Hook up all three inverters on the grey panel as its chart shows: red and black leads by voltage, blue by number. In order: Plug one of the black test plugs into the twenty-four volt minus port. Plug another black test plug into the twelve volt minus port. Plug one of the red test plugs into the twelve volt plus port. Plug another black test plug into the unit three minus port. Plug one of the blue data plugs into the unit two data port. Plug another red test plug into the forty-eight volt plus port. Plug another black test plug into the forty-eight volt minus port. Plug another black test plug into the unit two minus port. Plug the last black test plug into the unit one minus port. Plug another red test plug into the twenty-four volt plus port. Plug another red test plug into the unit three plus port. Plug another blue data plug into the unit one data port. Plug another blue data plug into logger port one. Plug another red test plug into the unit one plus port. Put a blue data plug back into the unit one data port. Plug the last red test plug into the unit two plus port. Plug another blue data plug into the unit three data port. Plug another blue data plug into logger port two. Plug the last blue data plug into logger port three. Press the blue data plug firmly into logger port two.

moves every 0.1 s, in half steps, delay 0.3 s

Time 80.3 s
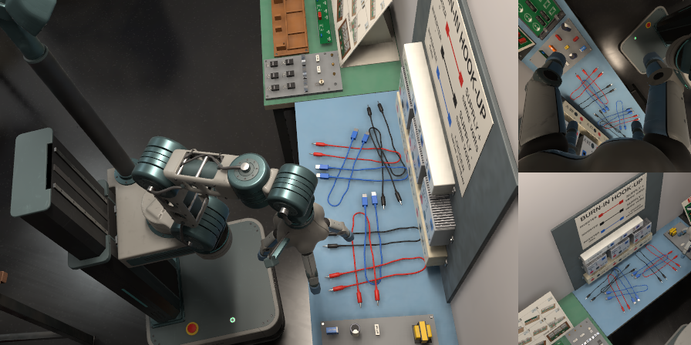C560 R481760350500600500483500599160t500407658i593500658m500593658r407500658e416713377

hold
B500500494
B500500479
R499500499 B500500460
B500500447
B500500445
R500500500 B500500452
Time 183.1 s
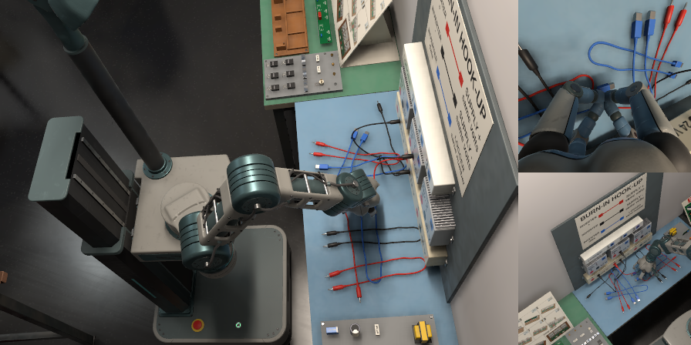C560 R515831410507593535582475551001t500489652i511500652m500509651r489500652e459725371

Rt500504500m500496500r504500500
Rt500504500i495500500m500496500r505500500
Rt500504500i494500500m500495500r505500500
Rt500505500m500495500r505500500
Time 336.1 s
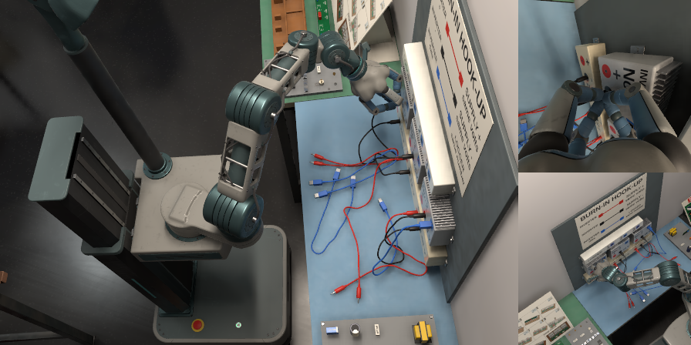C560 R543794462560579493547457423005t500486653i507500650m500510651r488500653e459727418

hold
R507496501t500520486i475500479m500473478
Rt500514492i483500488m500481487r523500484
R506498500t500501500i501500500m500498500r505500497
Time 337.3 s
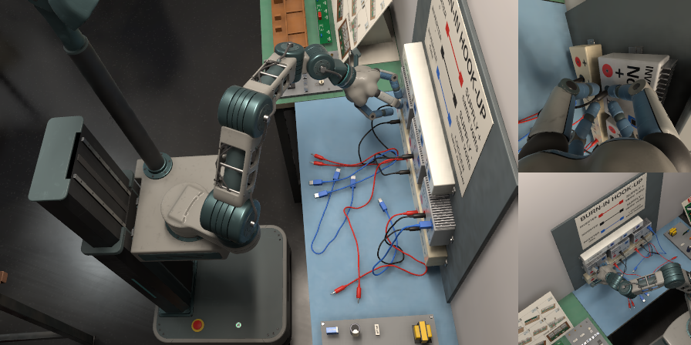C560 R541796461581559496537444426029t500474658i526500658m500523657r473500658e451728416

R485512502497492459500
R496506502t500505500i492500499m500495500r505500500
hold
R503500500t500505500i494500500m500495500r505500500
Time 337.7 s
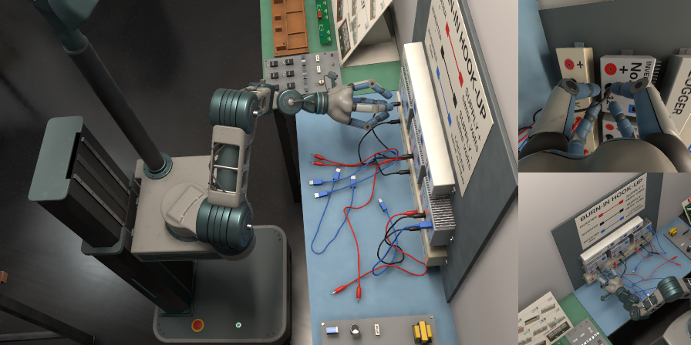C560 R536799462598519503516431429028t500476657i525500658m500524657r476500657e445741427

R503498500t500505500i494500500m500495500r505500500
Rt500505500i494500500m500495500r505500500
Rt500505500i494500500m500495500r505500500
R503500500t500505500i494500500m500495500r505500500
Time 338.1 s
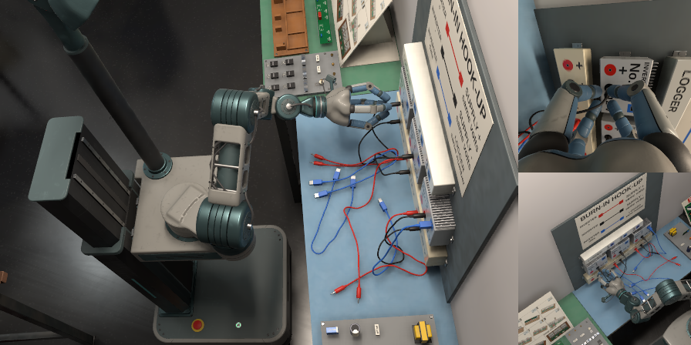C560 R536798462598517503515430430017t500482658i518500658m500518658r481500657e446741428

R503498500t500505500i494500500m500495500r505500500
Rt500505500i494500500m500495500r505500500
R500498500t500506500i494500499m500494500r505500500
R503498500t500507499i497500498m500498499r506500499
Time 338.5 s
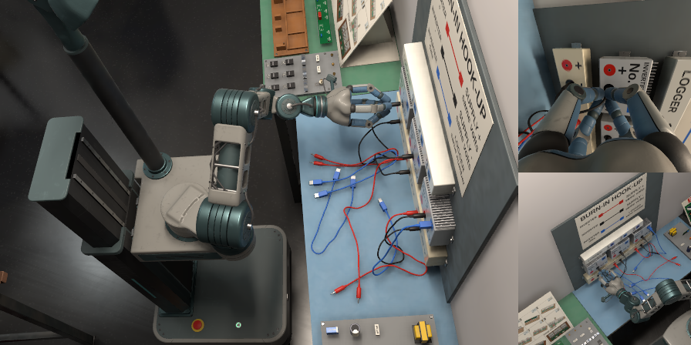C560 R536798462598517503514430430006t500488658i512500658m500513658r487500658e446741428

R510498498t500508496i487500493m500488494r512500494
R518500498t500521486i469500479m500470479r530500480
R522502496t500530477i456500464m500456464r543500464
R525502496t500532475i454500459m500454459r545500459
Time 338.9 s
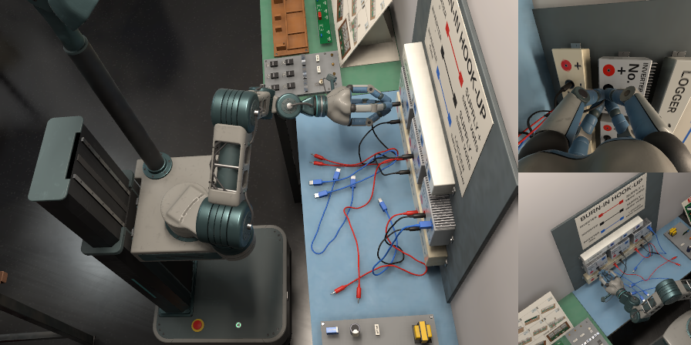C560 R536798462598517503515430430001t500491659i510500658m500512659r489500659e446741428

R525502496
R520502496
R521502495
hold
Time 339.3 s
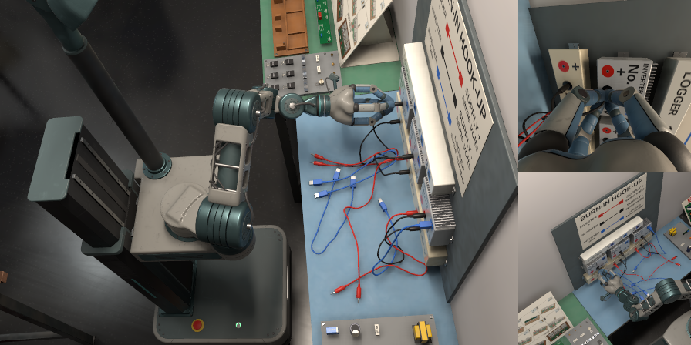C560 R538798462598517503515430430000t500492658i507500658m500510658r490500658e447741428

R521502495500502500500
hold
hold
R513502498
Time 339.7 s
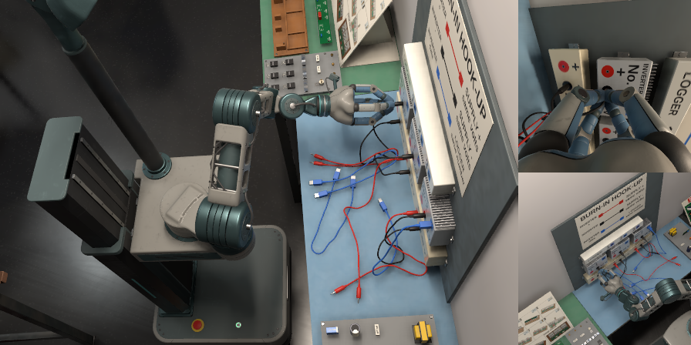C560 R538798462598517503515430430000t500492658i507500658m500510658r490500658e447741428

R504502498t500531476i456500460m500455461r544500460
R501502499t500521484i467500473m500466473r534500473
R500502497t500501495i493500492m500491492r509500491
R497500497t500487499i513500499m500510499r490500498
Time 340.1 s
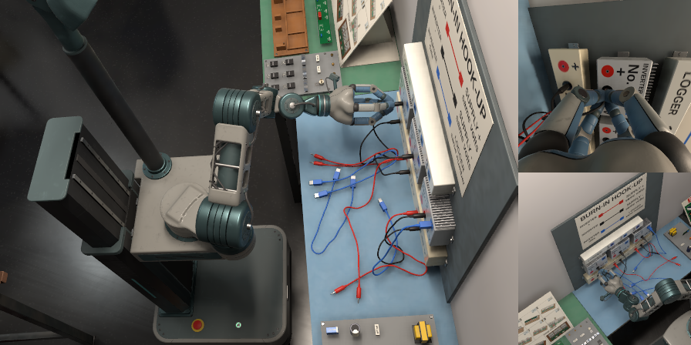C560 R538798462598517503514430430000t500492658i507500658m500510658r490500658e447741428

R491498498500500503500t500494500i507500500m500505500r495500499
R482488499499500516500t500483502i519500501m500516501r484500501
R477480501498500528500t500489501i513500501m500512501
R477478501496498526500t500492501i509500501m500509501r491500501
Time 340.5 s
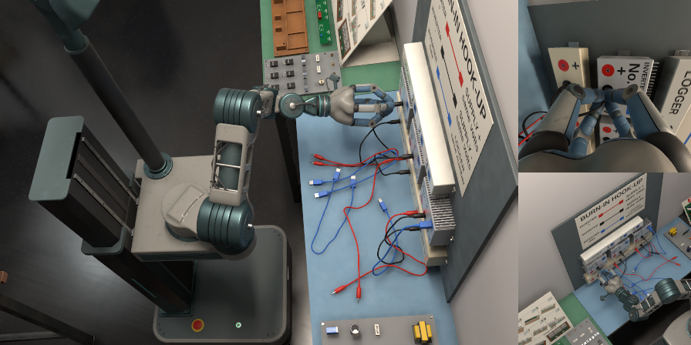C560 R538798462598518503514431430012t500484656i514500656m500515656r485500656e447741427

R476482500488496516500
R466482502477490517500
R453482504466484523500
R445490504453474530500
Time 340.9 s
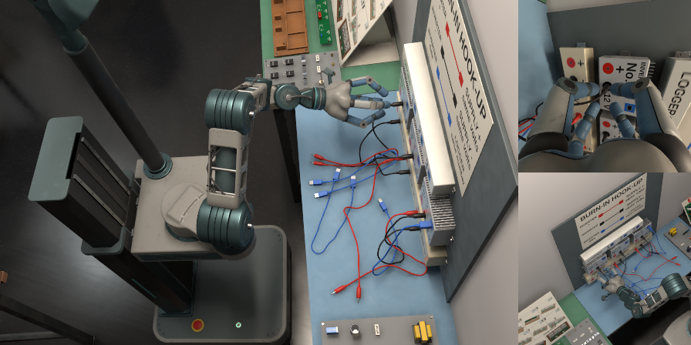C560 R533794462594533503526431433033t500474658i526500658m500526657r474500657e444731420

R442504504442464537500
R445520504435454541500
R446532502434446546500
R446540502438438547500
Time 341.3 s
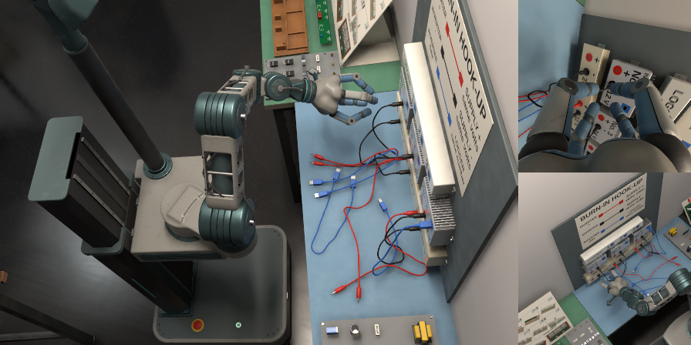C560 R521793463585552506551422464033t500474658i526500658m500526658r474500657e441722411

R446542502444432546500
R448544501450426546500
R452544499455420546500
R460544496465416544500
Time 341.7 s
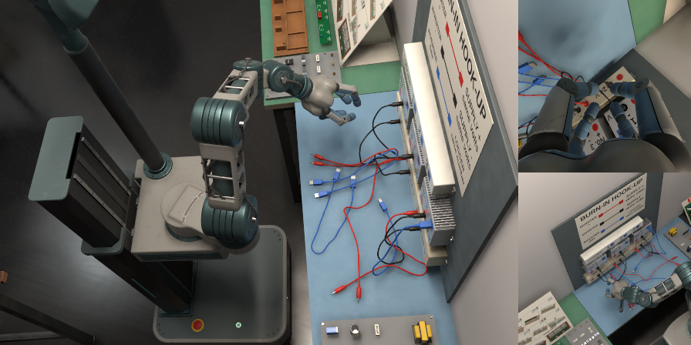C560 R509801463561579508575439525033t500474658i526500658m500526658r474500657e442718404

R467544494474414544500
R476546491481412545500
R481546491489410544500
R485546489499410543500e565538505
